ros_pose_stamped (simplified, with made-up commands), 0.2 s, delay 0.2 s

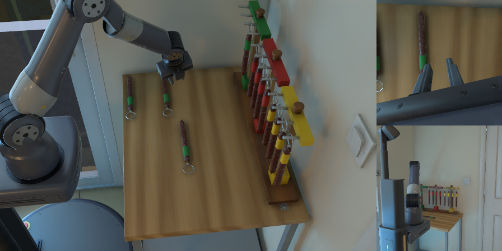R 499 314 113, 10 37 -92, 94 26 20, 29. Base. Camera 412 -746 1078, 8 65 -75, 99 -11 1
pose: {position: {x: 0.4991, y: 0.3136, z: 0.1134}, orientation: {x: -0.581, y: -0.790, z: -0.181, w: 0.072}}
gripper: {position: 0.0292}
base: {forward: 0.0000, left: 0.0000, turn_left: 0.000}

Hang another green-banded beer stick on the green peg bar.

pose: {position: {x: 0.4674, y: 0.3133, z: 0.0853}, orientation: {x: -0.651, y: -0.710, z: -0.204, w: 0.172}}
